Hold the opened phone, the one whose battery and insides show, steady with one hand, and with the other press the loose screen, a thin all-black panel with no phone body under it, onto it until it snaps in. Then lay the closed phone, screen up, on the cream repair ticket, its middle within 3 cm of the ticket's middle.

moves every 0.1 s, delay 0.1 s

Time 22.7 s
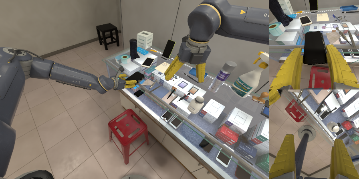C547 R550588346500600500599500490110e628536309 L489642400558547566575500434074e386566341

L501504499e501504500
Le500502500
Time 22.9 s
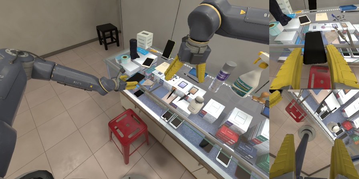C547 R550588346500600500599500490110e628536309 L490644399558547566575500434074e387567341

hold
L500500500
R499501501500500500460 L500500500500500500511
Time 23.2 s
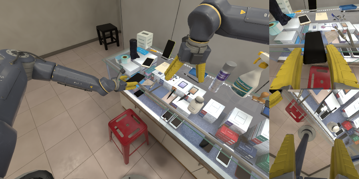C547 R550588346500600500599500490110e628536309 L490644399558547566575500434074e387567341

R493503508500500501460
R486507518500500502460
